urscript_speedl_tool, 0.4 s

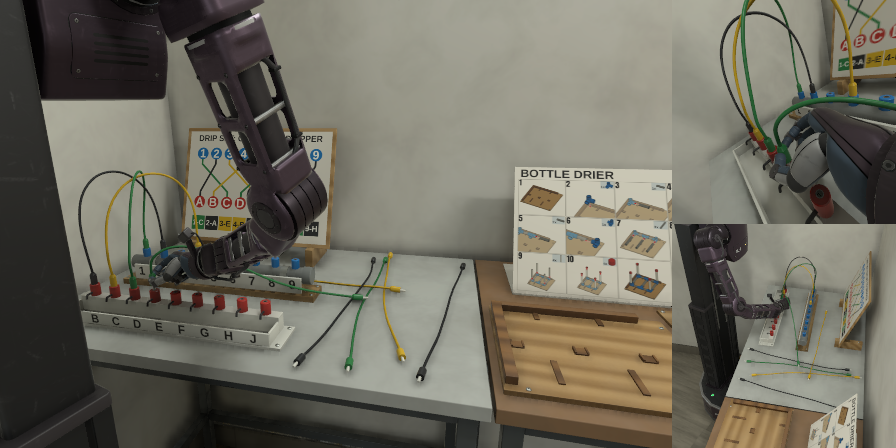R -378 339 808, -84 49 -24, -30 -5 95, 2, tips 15 28 90, 16 47 91, 6 38 52, -9 36 47, -18 35 43. Base. Camera 420, 0 27 96, 100 1 0

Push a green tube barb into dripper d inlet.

speedl(in_tool([-0.019, -0.005, 0.009, 0.00, 0.00, 0.00]), a=5)
rq_move(255)
set_thumb([0.000, 0.000, 0.000])
set_index([0.000, 0.000, 0.000])
set_middle([0.000, 0.000, 0.000])
set_ring([0.000, 0.000, 0.000])
set_little([0.000, 0.000, 0.000])
set_base([0.000, 0.000, 0.000])
